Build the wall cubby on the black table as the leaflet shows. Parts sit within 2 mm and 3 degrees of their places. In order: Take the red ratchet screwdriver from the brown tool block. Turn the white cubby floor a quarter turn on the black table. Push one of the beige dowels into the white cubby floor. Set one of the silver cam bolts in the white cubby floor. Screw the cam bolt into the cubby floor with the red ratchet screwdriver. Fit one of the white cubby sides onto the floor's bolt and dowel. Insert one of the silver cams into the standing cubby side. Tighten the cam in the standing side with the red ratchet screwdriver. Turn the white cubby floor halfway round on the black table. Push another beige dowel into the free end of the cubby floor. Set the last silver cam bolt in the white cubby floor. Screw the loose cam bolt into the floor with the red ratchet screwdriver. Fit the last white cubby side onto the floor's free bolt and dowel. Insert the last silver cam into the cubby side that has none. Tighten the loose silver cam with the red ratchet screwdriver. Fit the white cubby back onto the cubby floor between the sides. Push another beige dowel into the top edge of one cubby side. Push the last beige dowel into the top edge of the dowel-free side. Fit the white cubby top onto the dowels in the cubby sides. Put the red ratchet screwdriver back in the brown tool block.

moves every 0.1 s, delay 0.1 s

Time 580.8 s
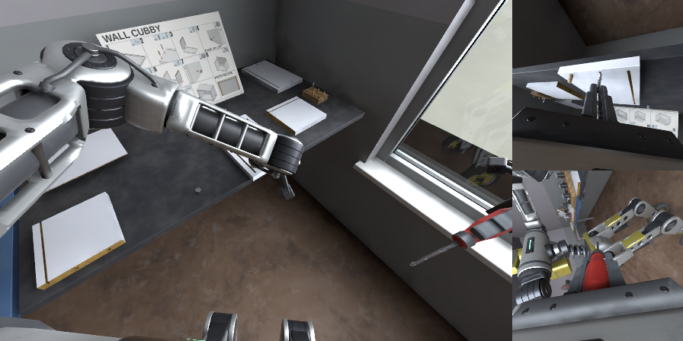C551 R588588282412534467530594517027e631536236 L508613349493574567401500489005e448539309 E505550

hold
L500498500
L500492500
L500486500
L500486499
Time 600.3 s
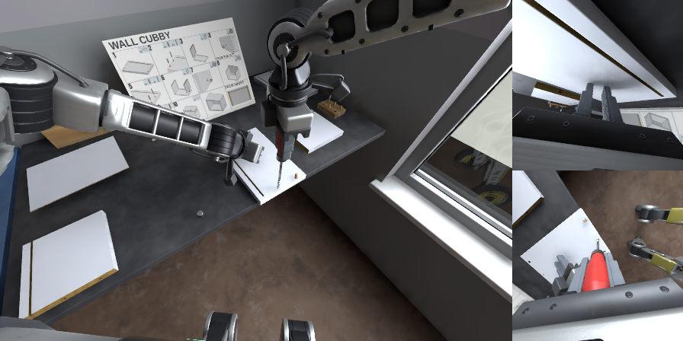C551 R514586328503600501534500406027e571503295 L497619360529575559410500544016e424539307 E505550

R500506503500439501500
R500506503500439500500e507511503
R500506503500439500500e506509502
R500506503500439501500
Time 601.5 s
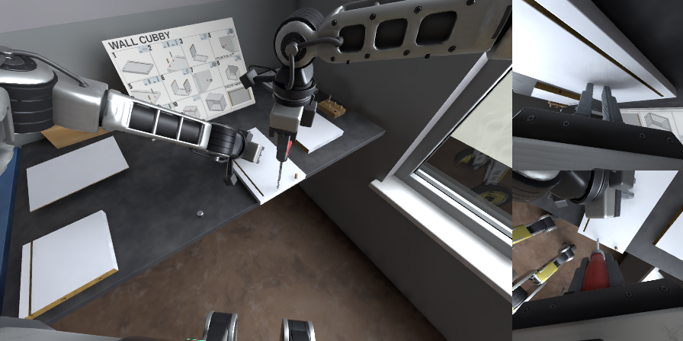C551 R514586328499600500516500599027e578516297 L497619360529575559410500544016e424539307 E505550

R499506502501439502500e502510502
R499506502500439502500
R499506503500439501500
R499506503500439501500
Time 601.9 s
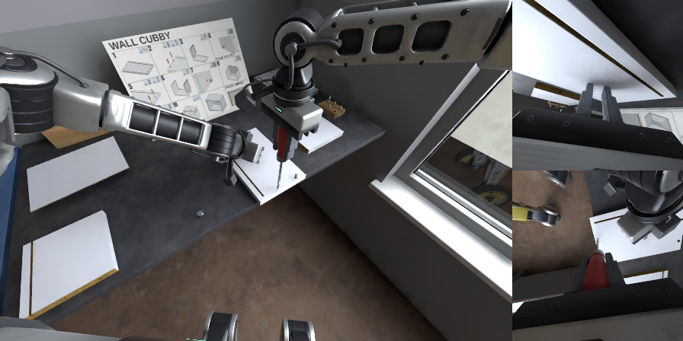C551 R514586328499600499443500582027e579519298 L497619360529575559410500544016e424539307 E505550

R499506502500439502500
R500506502500439502500
R500506502500439501500e500505501
R499506502500443501500e499504501
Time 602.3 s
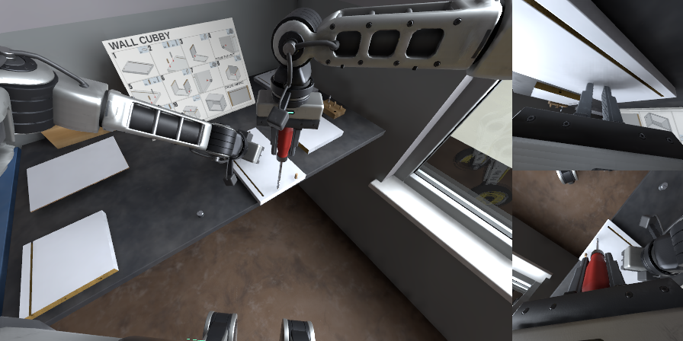C551 R514586328500600498400500497027e579523299 L497619360529575559410500544016e424539307 E505550

R499506502500463501500
R499506502500485501500
hold
hold
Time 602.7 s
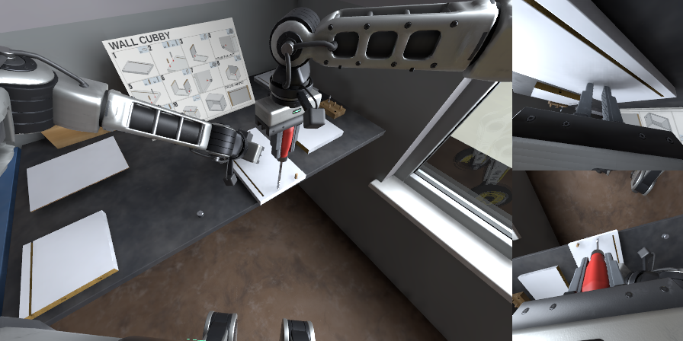C551 R514586328502600498416500446027e578523299 L497619360529575559410500544016e424539307 E505550

R500506502500524501500
R500506502500549501500
R499506502500559501500
R499506502500561501500e501496499
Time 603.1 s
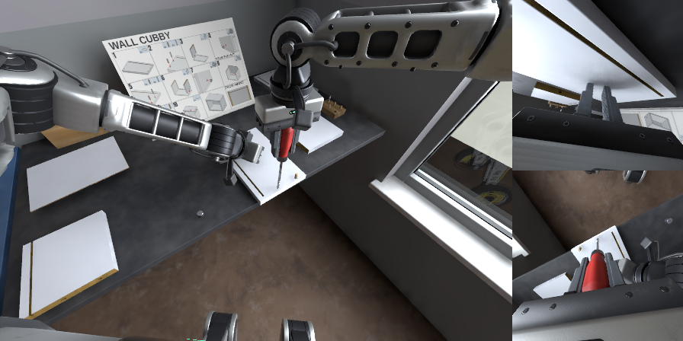C551 R514586328501600498403501476027e579523299 L497619360529575559410500544016e424539307 E505550

R499506502500561501500e502494498
R500506502500561501500e503495498
R500506503500562501500e501496499
R500506503500562501500e502494498
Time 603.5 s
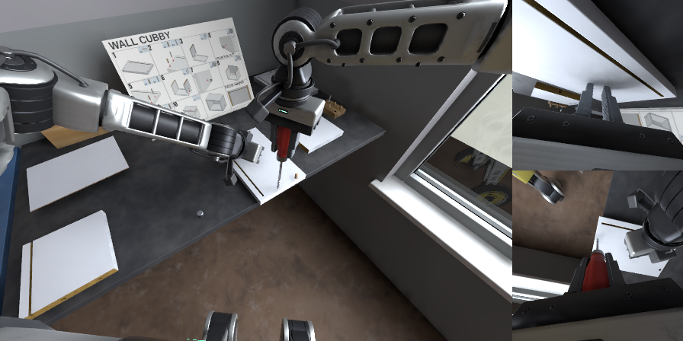C551 R514586328500600498413501550027e579520298 L497619360529575559410500544016e424539307 E505550

R499506502501561501500
R499506502501561501500
R500507503501562501500
R500507503500562501500
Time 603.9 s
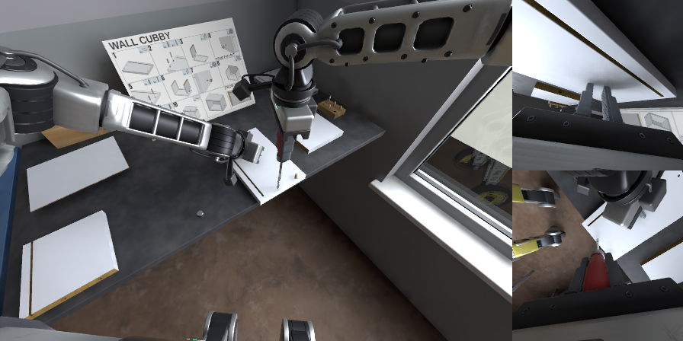C551 R514586328499600500494500600027e578517298 L497619360529575559410500544016e424539307 E505550

R500507503501561501500
R500507502501561501500e497490498
R500507502501562501500
R500507503500562501500
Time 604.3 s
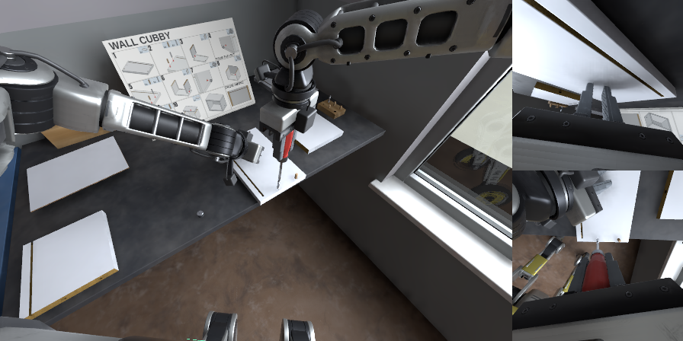C551 R515586328499600501573499568027e578514297 L497619360529575559410500544016e424539307 E505550

R500507503500562501500
R500507502500562501500
R500507502500561500500
R499507502500561500500e491489498
